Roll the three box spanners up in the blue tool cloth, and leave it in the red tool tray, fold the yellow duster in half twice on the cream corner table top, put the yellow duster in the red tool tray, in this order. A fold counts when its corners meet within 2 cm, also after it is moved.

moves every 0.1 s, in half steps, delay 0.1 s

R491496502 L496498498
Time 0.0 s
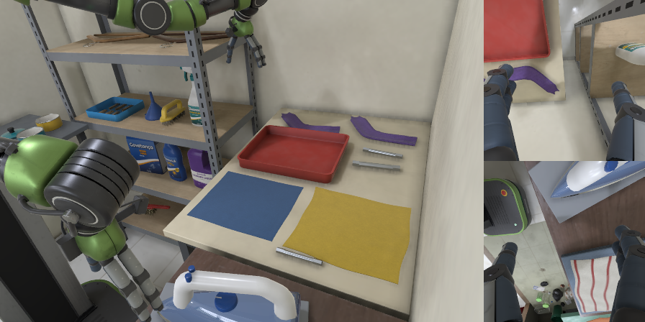C532 R439604333500600500579500438126t500425646i512574647m488574647e373521344 L496579545500600500422500562126t500575645i512426647m488426647e433526494

hold
hold
L494496499
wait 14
R494496499500500497500t500501500i500499500m500499500 L497496497t500499500i500501500m500501500
R504496499499496493500t500509500i500491500m500491500 L504498486500504500500t500491500i500509500m500509500
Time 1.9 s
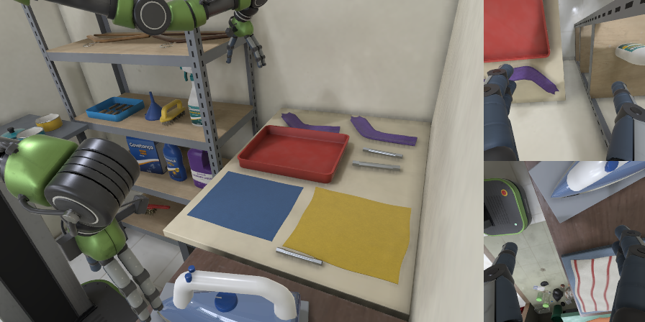C532 R439604333499600500579500438126t500425646i512574647m488574647e373521344 L496579545500600500422500562126t500575645i512426647m488426647e433526494

R517498496497490484500t500512500i500488500m500488500 L514500470502510499500t500488500i500512500m500512500
R536496494496478473500t500511500i500489500m500489500 L530504442500518497500t500489500i500511500m500511500
R548496492495466463500t500510499i500490499m500490499 L544506415500524497500t500489500i500511500m500511500
R556492493495450453500t500511500i500489500m500489500 L558510388500530497500t500489500i500511500m500511500
R554490497492438449500t500511500i500489500m500489500 L566512369502536499500t500489500i500511500m500511500
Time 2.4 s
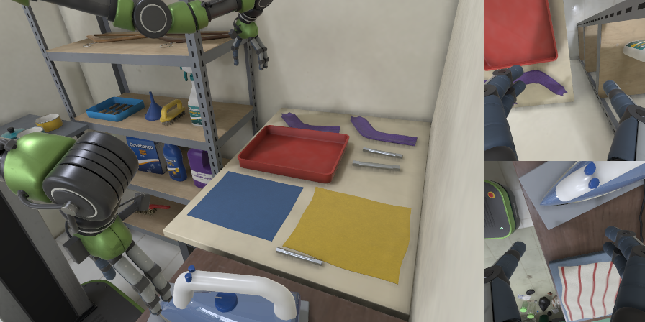C532 R445603332514599499584488447104t500439646i512560647m488560647e371527345 L501580537501600500427500569105t500562646i512440647m488440647e434528489

R539488504491426451500t500512500i500488500m500488500 L566514356502540499500t500489500i500511500m500511500
R519484510487418456500t500511497i500489496m500489496 L562514348502542499500t500489498i500511497m500511497
R493482516485414463500t500511493i500489492m500489492 L554514345500542497500t500489494i500511493m500511493
R472482520480412470500t500512486i500487485m500487485 L547512343500542497500t500488488i500512487m500512487
R449482523477412475500t500512486i500488487m500488487 L540512341499542498500t500488485i500512486m500512486
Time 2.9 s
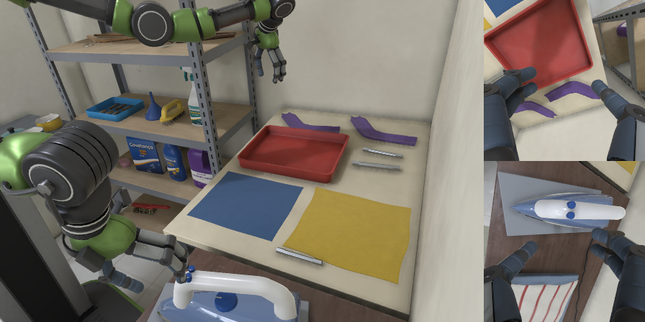C532 R454601333544589510590455499068t500456643i512541643m488541643e361543349 L516583506501600501450500587069t500544644i512458644m488458644e439530472

R431482523474410480500t500511490i500489491m500489491 L534512340499542498500t500489489i500511490m500511490
R408484521473412486500t500511496i500490497m500490497 L528514338500542497500t500489494i500510495m500510495
R393484518471414493500t500510499i500489499m500489499 L521514336500542497500t500499499i500500499m500500499
R381484515469418497500t500505500i500495500m500495500 L512514335502542499500t500490496i500507498m500507498
R372482511467422501500t500505500i500495500m500495500 L507512334502542499500t500497499i500502500m500502500
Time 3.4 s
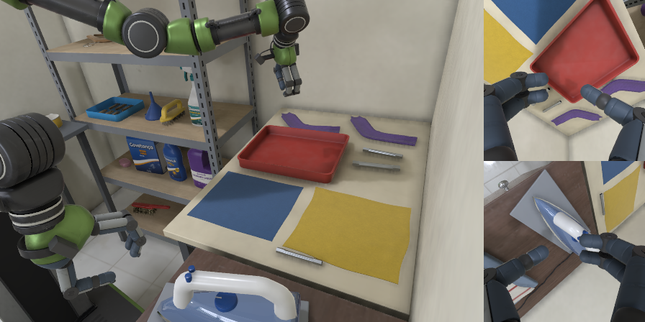C532 R439597338545586524562450560033t500474630i512524631m488524631e343561355 L525587471503600501480500598038t500528630i512473630m488473630e439532454

R367484508467430507500t500503499i500499500m500499500 L499512335500542497500t500490496i500508498m500508498
R364484505466436509500t500508496i500494498m500494498 L491512334500542497500t500501502i500501501m500501501
R364484501469442513500t500502499i500498500m500498500 L484512335500542497500
R364486495470448514500t500506497i500495498m500495498 L477512336500542497500i500498501m500498501
R364488492473454517500t500498502i500501501m500501501 L471512338499542498500
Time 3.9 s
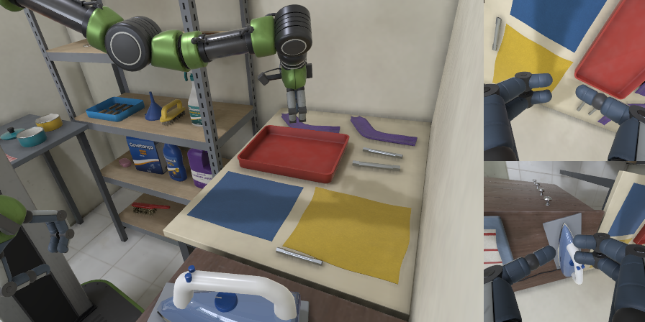C532 R411594339529593522522471593019t500482627i512518630m488518630e321573361 L525590435504600501512499599029t500523629i512477630m488477630e436534436

R364490492474458519500 L463514339500542500500
R366488494475462520500 L456512339502542499500
R368488494478464521500 L452512343500540497500
R380488492481470521500 L450510360500536497500
R396490492484474518500 L454508380500532497500
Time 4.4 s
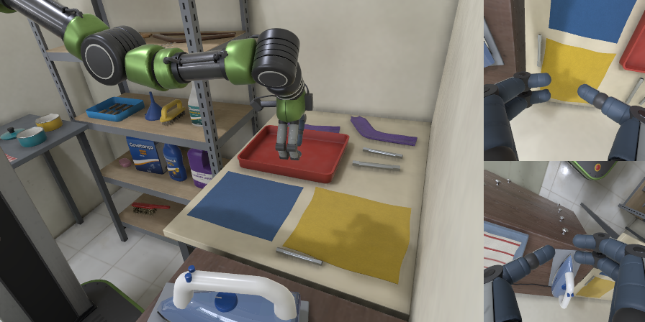C532 R381592337511599509493492599021t500480629i512519630m488519630e300578365 L518594399505600500542498591032t500525630i512476631m488476631e429536420

R421492495486482514500 L462506410500524500500
R445494496490488510500 L472504438500516500500
R469494500495494507500 L485500466
L493500488499504498500
R496498501
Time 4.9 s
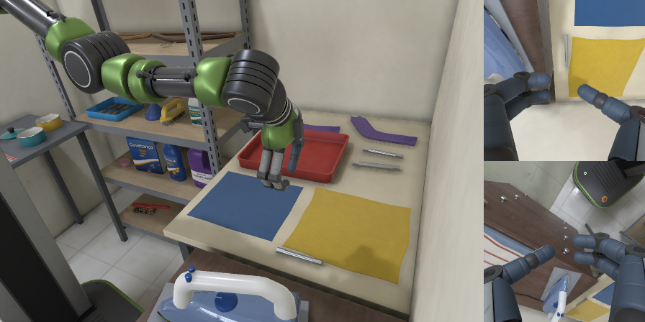C532 R365590336500600501480500598021t500480629i512519630m488519630e288579368 L511595380505600500557497582032t500525630i512476631m488476631e425536412

hold
hold
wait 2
L496496501
R496498501 L494496502
L494496502
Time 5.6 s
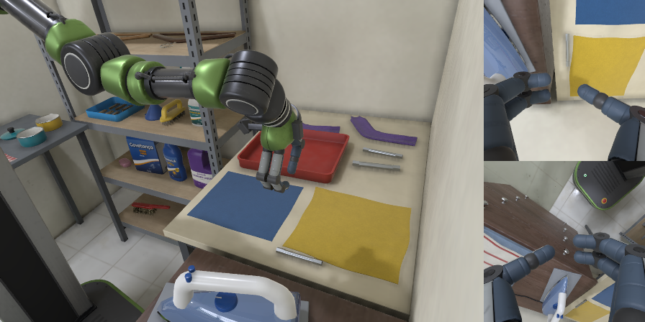C532 R364590336500600501480499598021t500480629i512519630m488519630e288579368 L511595380506600500558497582032t500525630i512476631m488476631e424537412

hold
hold
hold
R498500501 B501502500
B503508502
B507517505
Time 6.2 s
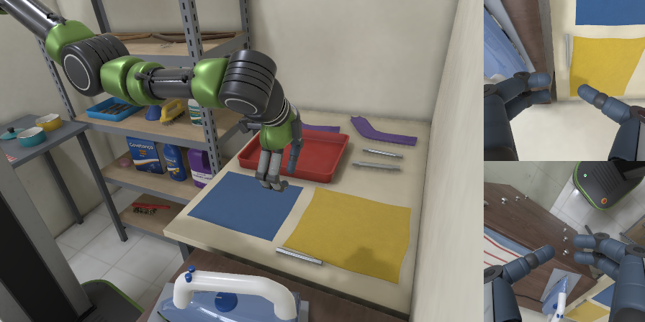C532 R364590336500600501480499598021t500480629i512519630m488519630e288579368 L510595380506600500558497582032t500525630i512476631m488476631e424537412

B511527508
B515536510
B518544512
B520551514
B522556515
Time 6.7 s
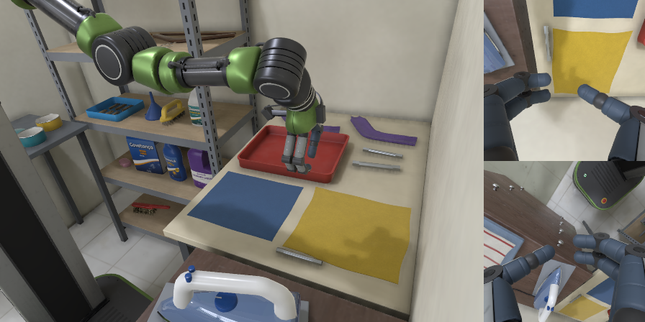C532 R381590346500600501477499597021t500480629i512519630m488519630e305579376 L526595394506600500555497583032t500525630i512476631m488476631e439537424

B524560516
B525562517
B525563517
B525562517
B524560516
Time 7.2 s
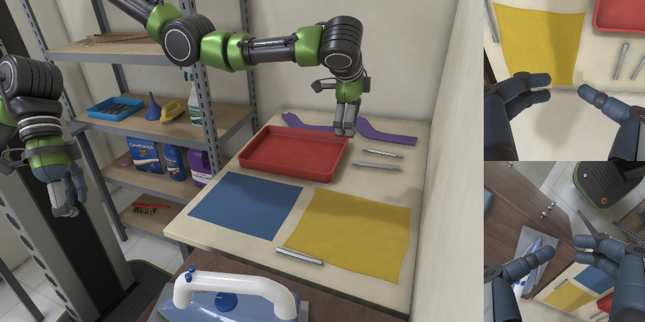C532 R413590366500600501472499596021t500480629i512519630m488519630e338579394 L555595422506600500551497586032t500525630i512476631m488476631e468537450

B522556515
B520551514
B518544513
B515537510
B511528507
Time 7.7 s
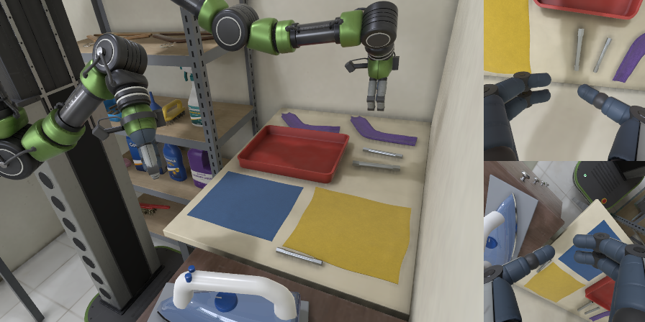C532 R446590391499600500466500594021t500480629i512519630m488519630e366579411 L585595456506600500545497589032t500525630i512476631m488476631e493538475

B507519505
B504509503
hold
hold
hold
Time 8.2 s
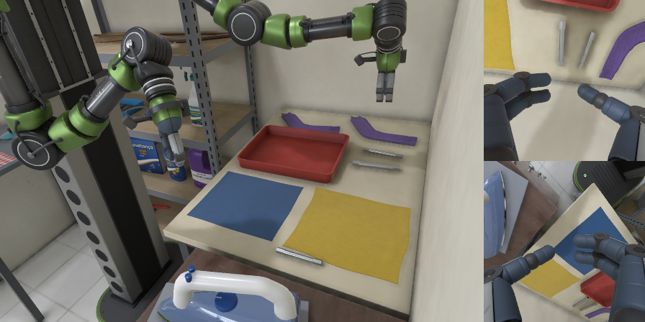C532 R455590398499600500464500593021t500480629i512519630m488519630e374579417 L592595465506600500544497590032t500525630i512476631m488476631e501538483

hold
hold
hold
hold
hold
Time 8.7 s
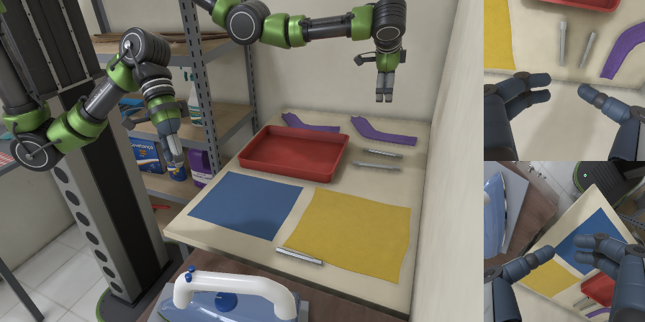C532 R455590398500600500464499593021t500480629i512519630m488519630e375579417 L592595465506600500544497590032t500525630i512476631m488476631e501537483

hold
hold
R497508500e503508500 L497506500e503502497
R498520501e503520500 L498518501e503514497
R498534501e504536499 L498534501e503530497
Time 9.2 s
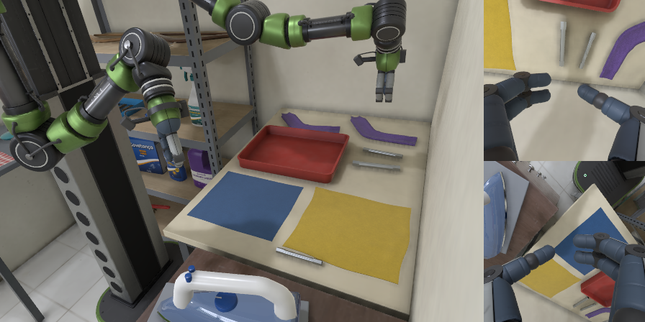C532 R455590398500600500464499593021t500480629i512519630m488519630e375579417 L592595465506600501544497590032t500525630i512476631m488476631e501537483

R498546501e503546500 L498546501e502542499
R497558500e500552500 L497556500e503546497
R497562500e497552500 L496560501e503548497
R497558500e497552500 L496556501e503546497
R497554500e500550500 L496552501e502546499
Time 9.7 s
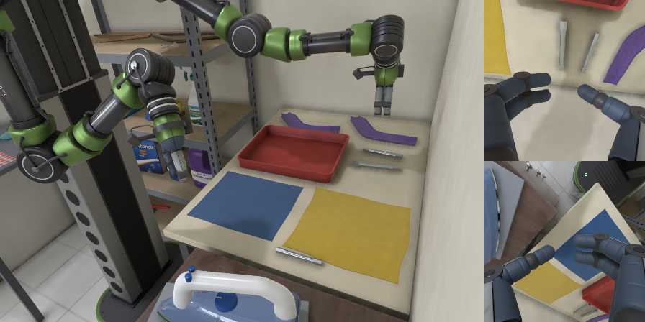C532 R455600398500600500464499593021t500480629i512519630m488519630e374589417 L592605465506600501544497590032t500525630i512476631m488476631e501547483

R498548501e503550500 L497546500e503546497
R498548501e504552499 L497548500e503546497
R498548501e504552499 L497548500e503546497
R497550500e503552500 L498550501e504546499
R497552500e503552500 L498550501e503548500
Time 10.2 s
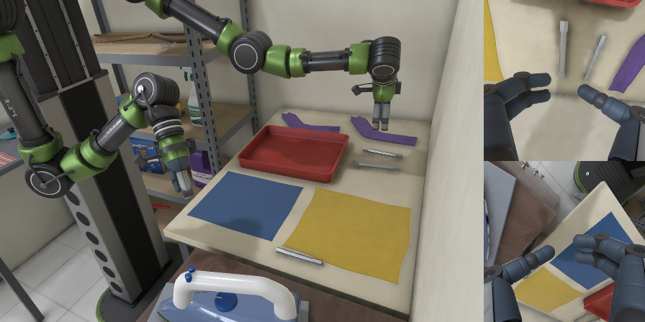C532 R455613398500600500464499593021t500480629i512519630m488519630e374600417 L592618465506600501544497590032t500525630i512476631m488476631e501558483

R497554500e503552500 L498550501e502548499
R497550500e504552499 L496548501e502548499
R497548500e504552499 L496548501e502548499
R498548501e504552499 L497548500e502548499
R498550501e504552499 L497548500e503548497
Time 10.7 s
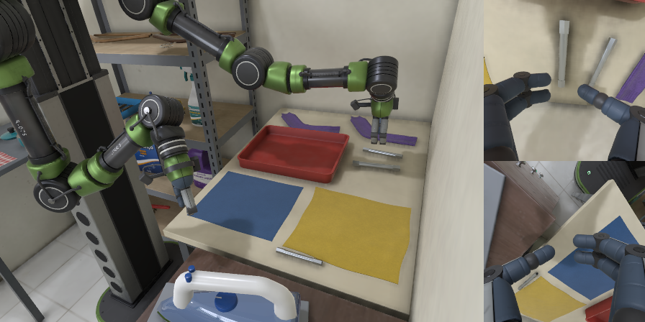C532 R455624398500600500464499593021t500480629i512519630m488519630e374611417 L592629465506600501544497590032t500525630i512476631m488476631e501569483

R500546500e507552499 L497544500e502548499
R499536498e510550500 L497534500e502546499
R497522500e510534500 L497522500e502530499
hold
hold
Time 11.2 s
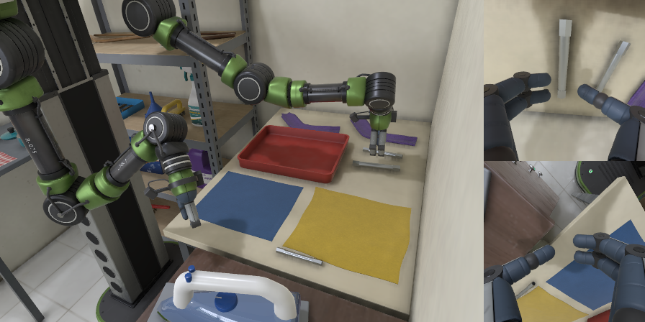C532 R455633398500600500464499593021t500480629i512519630m488519630e375622417 L592638465506600500544497590032t500525630i512476631m488476631e501580483

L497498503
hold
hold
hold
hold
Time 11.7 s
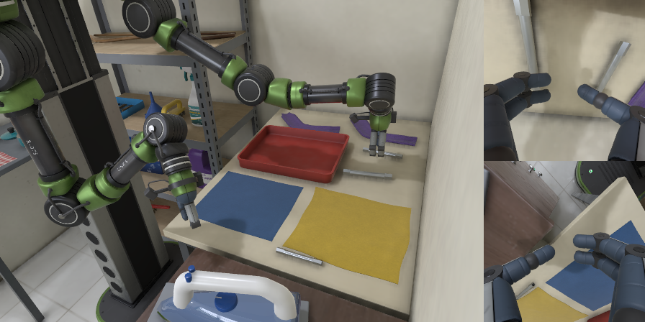C532 R455633398500600500464499593021t500480629i512519630m488519630e375622417 L592638465506600500544497590032t500525630i512476631m488476631e501580483

hold
L486500486500498500500
L473504470501496502500
L454510447503492503500
L444514435504488505500
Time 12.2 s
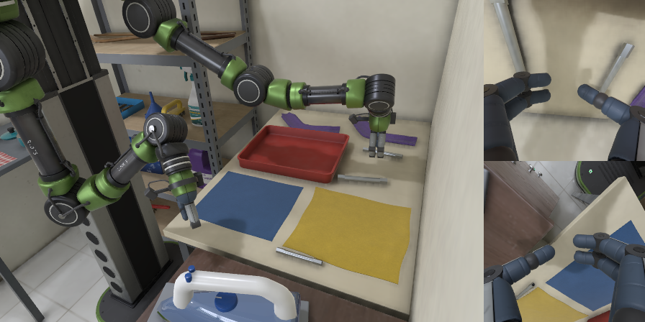C532 R455633398500600500464499593021t500480629i512519630m488519630e375622417 L590639463506600501543497590032t500525630i512476631m488476631e500581482

L444512435504488505500
L454508450503490503500
L472504472
hold
hold
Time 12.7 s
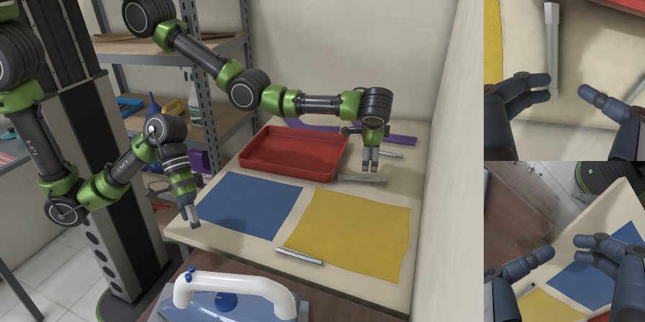C532 R455633398500600501464499593021t500480629i512519630m488519630e375622417 L581641451503600503536496593032t500525630i512476631m488476631e497581476

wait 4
L498498501
hold
hold
L498498501
hold
hold
L492506499501498502500
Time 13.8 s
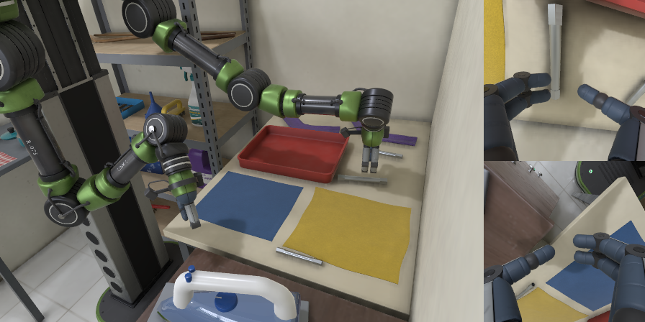C532 R455633398500600500464499593021t500480629i512519630m488519630e375622417 L580641451503600503536496593032t500525630i512476631m488476631e497581475

L485514494501496502500
L477530491501494502500
L474542490501492502500
L478548492
L486546496
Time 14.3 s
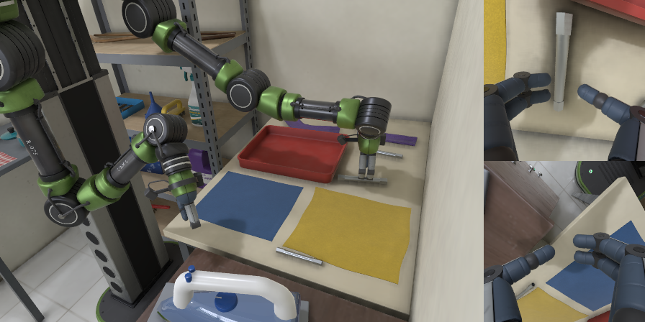C532 R455633398500600500464499593021t500480629i512519630m488519630e375622417 L577647449501600504532496595032t500525630i512476631m488476631e496581474

L493538498
L496528501
L497516500
L496508501500500500500
L496506501
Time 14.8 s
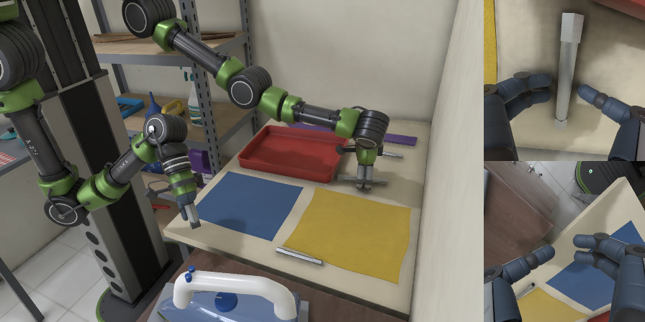C532 R455633398500600500464499593021t500480629i512519630m488519630e375622417 L576654449501600504532495595031t500525630i512476630m488476630e498578473

R500500500
hold
Li500499501m500499501
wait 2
L497504503
L497502503t500496500i500503501m500503501
Lt500495500i500504501m500504501
L497504503i500504501m500504501
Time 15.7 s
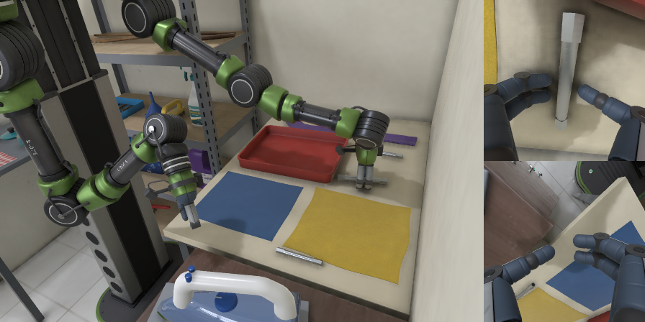C532 R455633398500600500464499593021t500480629i512519630m488519630e375622417 L576654449501600504532495595031t500525629i512477630m488477630e498577472

Lt500495500i500505500m500505500
L495504504t500495500i500505500m500505500
Li500505500m500505500
Lt500496500i500504500m500504500
Lt500499500i500500501m500500501
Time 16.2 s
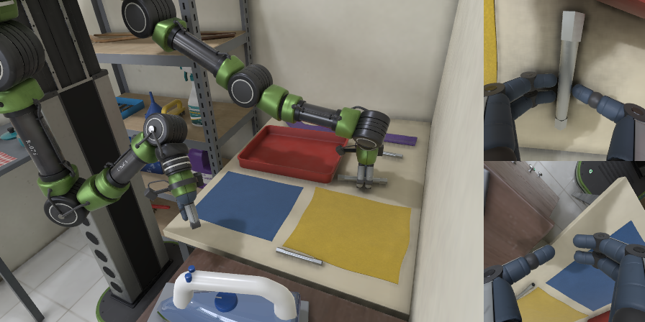C532 R455633398500600500464499593021t500480629i512519630m488519630e375622417 L576654449501600504532495595017t500518629i512483630m488483630e498577472

Lt500498499i500501500m500501500
Lt500496498i500502499m500502499
Lt500495497i500503498m500503498
Lt500494497
Lt500495498i500503499m500503499
hold
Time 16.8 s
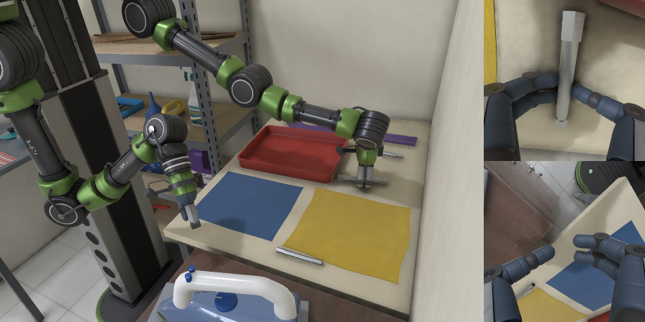C532 R455633398500600501464499593021t500480629i512519630m488519630e375622417 L576654449501600504532495595015t500517628i512484629m488484629e498577472

L495498504
L495492504
L495484504
L497468503
L496456501i500504499m500504499
L497454500
